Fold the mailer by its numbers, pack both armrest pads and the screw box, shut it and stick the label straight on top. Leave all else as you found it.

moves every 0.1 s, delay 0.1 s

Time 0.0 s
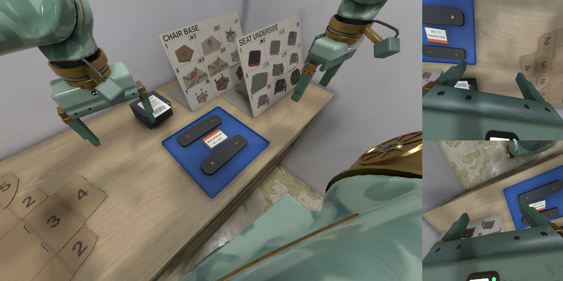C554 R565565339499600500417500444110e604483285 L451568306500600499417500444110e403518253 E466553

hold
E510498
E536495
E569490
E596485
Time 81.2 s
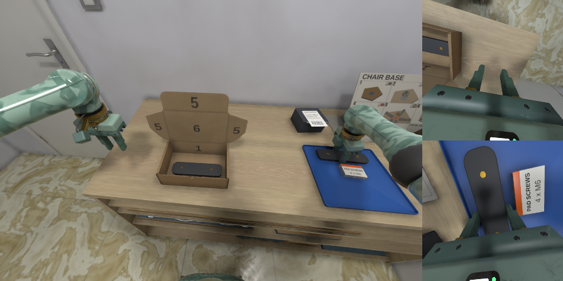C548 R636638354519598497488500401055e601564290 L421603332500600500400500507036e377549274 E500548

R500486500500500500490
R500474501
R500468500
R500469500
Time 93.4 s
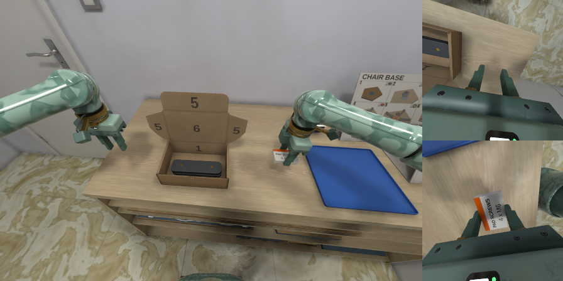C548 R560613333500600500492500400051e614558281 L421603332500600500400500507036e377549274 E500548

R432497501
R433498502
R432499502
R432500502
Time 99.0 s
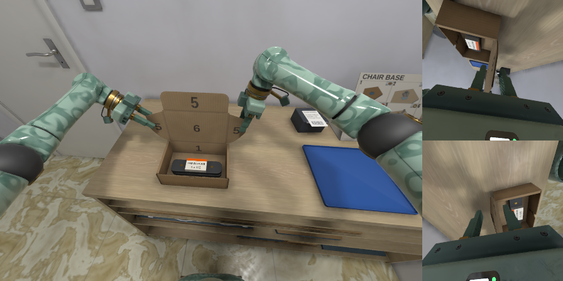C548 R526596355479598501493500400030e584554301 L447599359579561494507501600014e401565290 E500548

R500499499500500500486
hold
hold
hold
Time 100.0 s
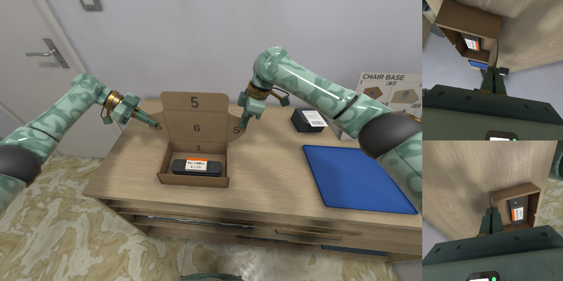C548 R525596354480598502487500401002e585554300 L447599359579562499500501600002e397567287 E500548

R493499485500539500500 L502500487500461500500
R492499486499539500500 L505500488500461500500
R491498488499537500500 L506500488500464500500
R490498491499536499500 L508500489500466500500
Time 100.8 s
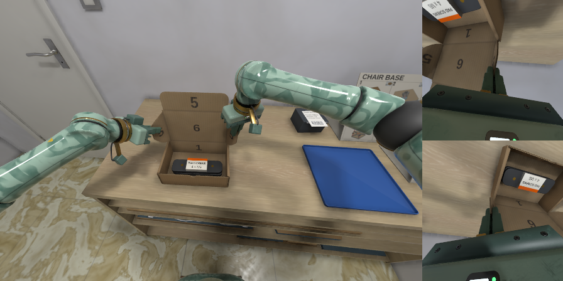C548 R518596345493598520406500465002e586547301 L452599350537562570412500547002e381577263 E500548

R485498499500536500500 L511501499500465500500
R488501497504528500500 L508503497504472499500
R493506490514515500500 L503507490514485499500e514520487
R497510483521504499500 L499510483521496499500e486510471
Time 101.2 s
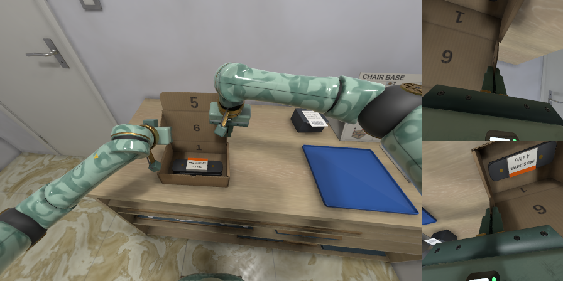C548 R512596344503597523401500515002e577542304 L456599349499560580400501498002e401593269 E500548

R499511481522499498500 L496512482522501499500e479504469
R500512484520498498500 L496512485521501500500e483503472
R501512488518498498500 L497512488518501500500
R501509490514499498500 L498510491514501500500
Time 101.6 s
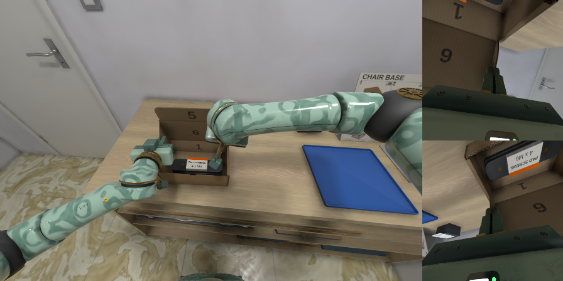C548 R511601337505585552401497516002e580544304 L456603343498531595400504497002e394595257 E500548

R500504494 L499507495
R500500498502500500520 L499503498501500501500
hold
hold
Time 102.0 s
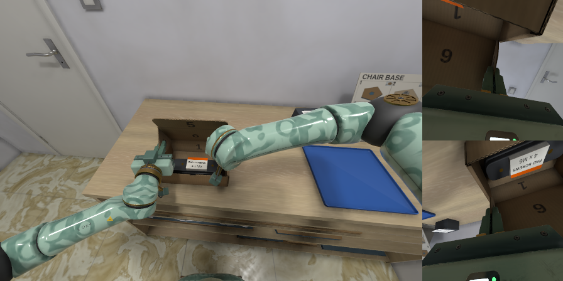C548 R511604335506578563401496514010e579547304 L456605340500519598400504499002e392596253 E500548

hold
R498493495
R496477483499499499500
R493462476498493495526
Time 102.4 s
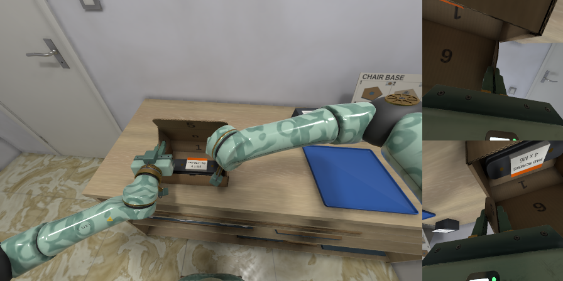C548 R511603334505578563401496514022e579546304 L456605340500519598400504499002e392596253 E500548

R489456480497482489500
R486457488495473484500
R485459494494469481500
R484461497494468480500
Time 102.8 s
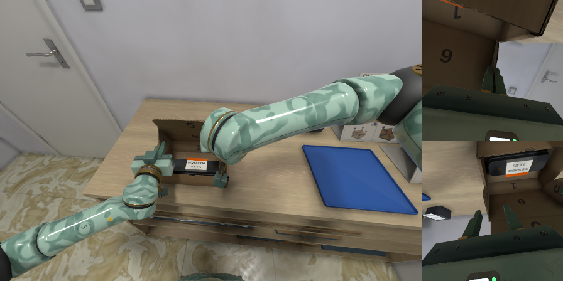C548 R507586326502580560401510490048e577533305 L456605340500519598400504499002e392596253 E500548

R484464498494468481500e492485500
R481467502493468481500
R474473511493467480500
R466478519494467481500
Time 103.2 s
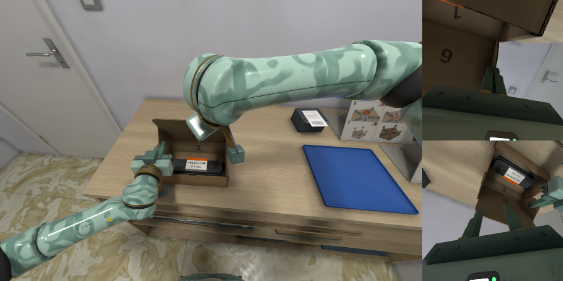C548 R500570325499585553423534445048e572525304 L456605340500519598400504499002e392596253 E500548

R462483525495468481500
R461488528495469482500e451513502
R460494530495471483500e448515498
R463504530497476486500e450517495
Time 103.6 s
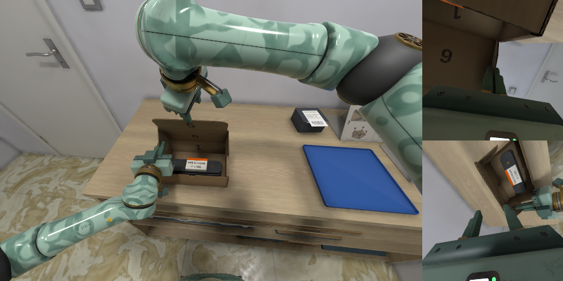C548 R484562335501589545469543415048e555527306 L456605340500519598400504499002e392596253 E500548

R470518527499486492500
R480524520
R491515511
hold
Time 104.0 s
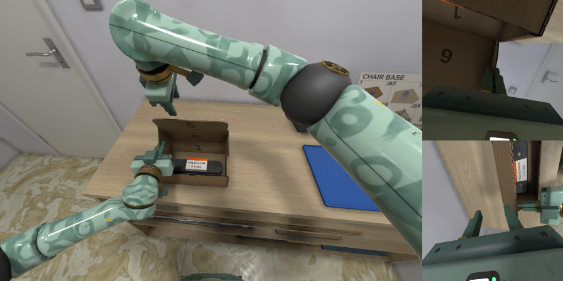C548 R471568346503591541494541409048e537534303 L456605340500519598400504499002e392596253 E500548

hold
R500500501
R500500501
hold
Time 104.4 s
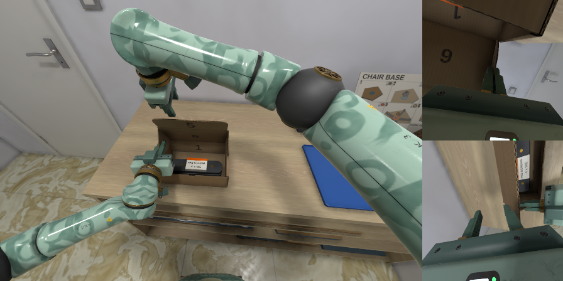C548 R471569347503591542494542409048e537535303 L456605340500519598400504499002e392596253 E500548

R501501497
R501503489500499500500
R500506483
R499510481500499500500
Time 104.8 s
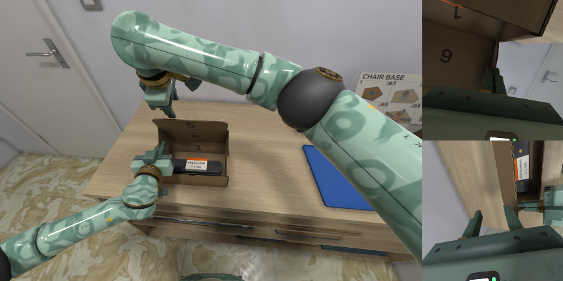C548 R471570345503591542494542410048e538535303 L456605340500519598400504499002e392596253 E500548

R499514484
R499518487
R500521490
R500523496
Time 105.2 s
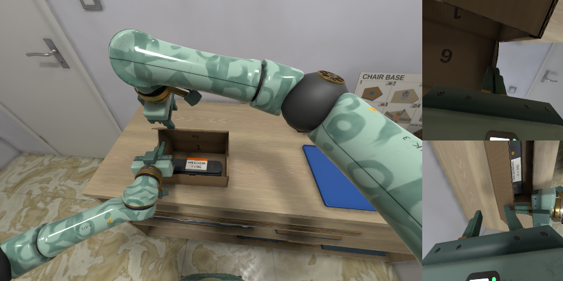C548 R471574338502590543495543410048e540537304 L456605340500518598400504499002e392596253 E500548

R501522501
R501520504
R501518505
R501515502
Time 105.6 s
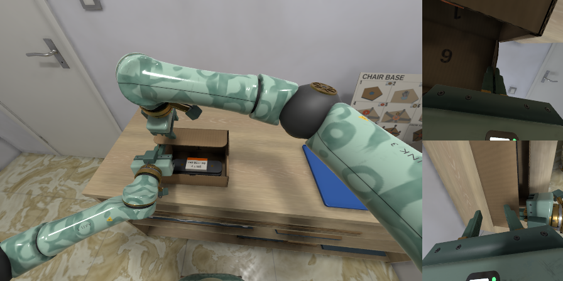C548 R470582337502591541495541409049e540542304 L456605340500519598400503499002e392596253 E500548

R500511498 L500501499500500499520
R500507498
R500503499
hold
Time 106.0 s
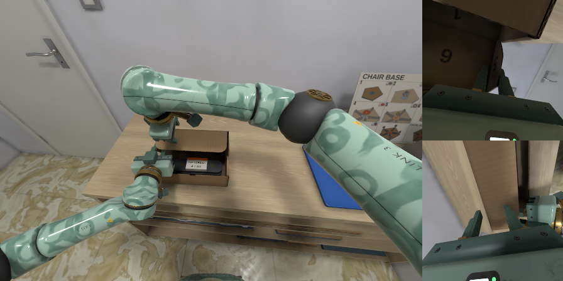C548 R471587336502591542495542409048e541545304 L456606340500518598400504499022e392596252 E500548

L500498493
L498495474499500500500
L489496464497501501500e481491479
L468505476492503502500e464470482
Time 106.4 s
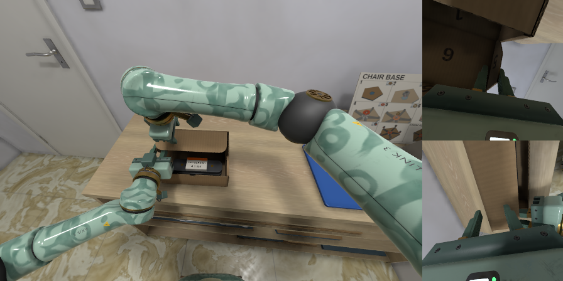C548 R470587336502591542495542409048e541545304 L456605335500519598400504499022e391596249 E500548

L454515498485504503478e456453492
L452520516477505503500
L462520525470505502500
L477518528466503501500
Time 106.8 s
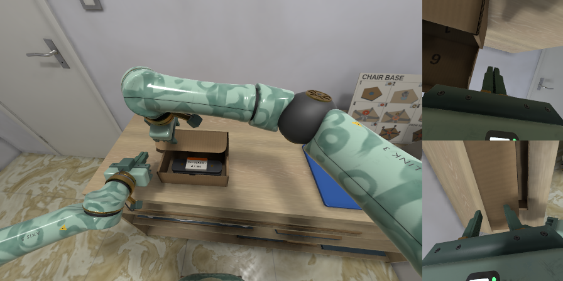C548 R471587336502591542495542409048e541545304 L440610332505540592400501505000e375580246 E500548

L489517530464503499500
L495517531462503498500
L499516531461504497500
L508515532465505493500
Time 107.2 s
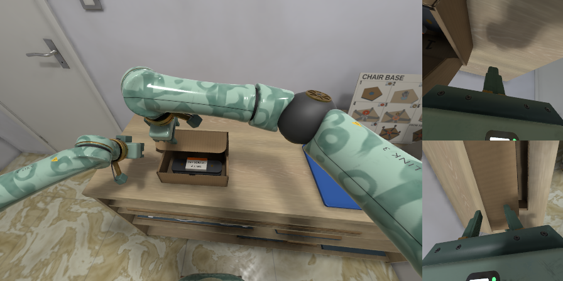C548 R470587336502591542495542409048e541545304 L432618345508579561400505508000e376571261 E500548

L516515533470504489500
L517514528476503489500
L514511521484502491500
L511509516489501492500
